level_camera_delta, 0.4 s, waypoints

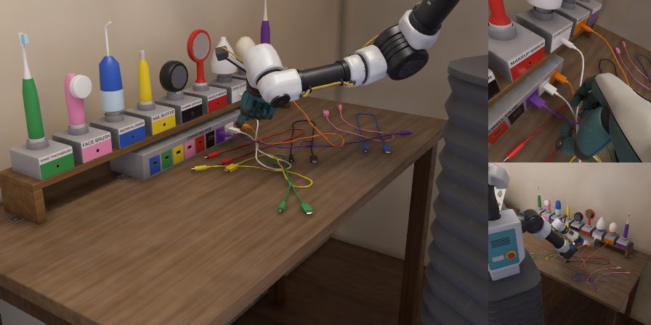R -6 458 1380, -35 92 14, 38 0 93, 15, tips 17 26 107, 17 68 108, 6 43 74, -10 40 66, -21 39 59. Base. Camera 533, 0 38 93, 100 1 0

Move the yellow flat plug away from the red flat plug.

R497504470499447496501t500499500i500500500m500500500r500500500l500500500
